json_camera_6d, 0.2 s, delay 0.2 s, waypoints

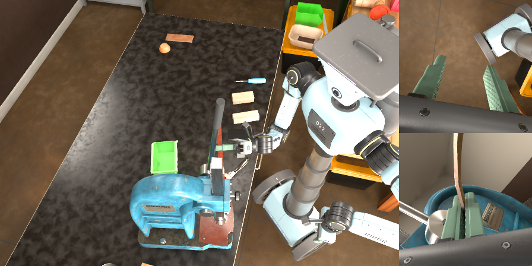R 67 57 1288, -94 5 -34, -34 -8 94, 3. L 431 361 1216, -3 50 87, 28 -83 49, 51. Camera 1537, -8 -53 -84
{"right": {"position": [0.067, 0.057, 1.288], "rotation": [-0.017, -0.995, -0.094, -0.341, -0.083, 0.936], "gripper": 0.003}, "left": {"position": [0.431, 0.361, 1.216], "rotation": [-0.960, -0.254, 0.118, 0.279, -0.828, 0.487], "gripper": 0.051}}

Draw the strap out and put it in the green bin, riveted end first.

{"right": {"position": [-0.022, 0.021, 1.320], "rotation": [-0.022, -0.980, -0.198, -0.239, -0.187, 0.953], "gripper": 0.000}, "left": {"position": [0.431, 0.361, 1.216], "rotation": [-0.960, -0.258, 0.111, 0.279, -0.825, 0.492], "gripper": 0.051}}
